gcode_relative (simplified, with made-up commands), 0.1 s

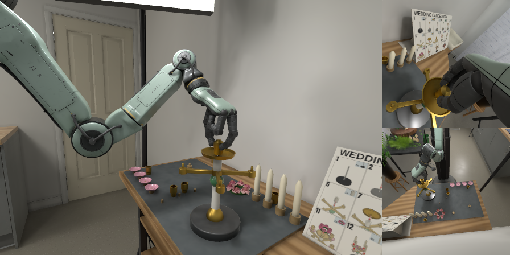R 600 -209 1132, 0 0 -100, 28 -96 0, 24, tips 20 33 148, 31 75 150, 8 76 150, -14 51 67. Base. Camera 211 -643 1277, 55 82 -18, 83 -55 3

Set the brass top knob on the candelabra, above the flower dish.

G91 G1 X-0.3 Y0.4 Z0.5 A0.1 B0.1 C3.7 S31.3
M100 (thumb) 0.0 -1.3 -0.4
M100 (index) 0.3 1.8 -0.1
M100 (middle) 0.1 1.6 -0.1
